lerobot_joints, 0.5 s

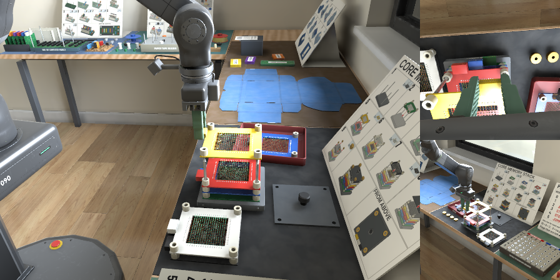R joints -19 45 84 0 51 10, 573 109 884, 0 1 -100, -15 99 1, 27. Torso joints 453. Base. Camera 789 -516 1241, -26 83 -50, 96 27 -4
{"j1.pos": -19.0, "j2.pos": 45.1, "j3.pos": 83.7, "j4.pos": 0.4, "j5.pos": 51.0, "j6.pos": 9.8, "grip.pos": 25, "t1.pos": 453.4, "forward.pos": 0.0, "left.pos": 0.0, "turn_left.pos": 0.0}

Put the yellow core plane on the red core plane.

{"j1.pos": -19.1, "j2.pos": 45.8, "j3.pos": 83.9, "j4.pos": 0.2, "j5.pos": 50.0, "j6.pos": 9.7, "grip.pos": 0, "t1.pos": 453.4, "forward.pos": 0.0, "left.pos": 0.0, "turn_left.pos": 0.0}
